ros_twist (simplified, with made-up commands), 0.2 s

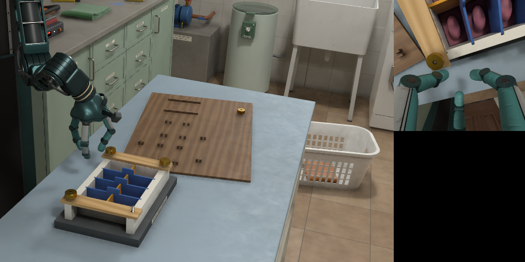R 455 -89 90, 0 0 -100, -42 -91 0, 43, tips 0 -30 152, 26 15 152, -26 15 152. Base. Camera 1449 -982 800, -53 73 -44, 79 61 8

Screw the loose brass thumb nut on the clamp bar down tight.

twist: {linear: {x: 0.045, y: 0.098, z: -0.005}, angular: {x: 0.00, y: 0.00, z: 0.00}}
gripper: {position: 0.043}
thumb: {thumb_x: 0.000, thumb_y: 0.000, thumb_z: 0.000}
index: {index_x: 0.000, index_y: 0.000, index_z: 0.000}
middle: {middle_x: 0.000, middle_y: 0.000, middle_z: 0.000}
cmd_vel: {linear: {x: 0.000, y: 0.000}, angular: {z: 0.00}}
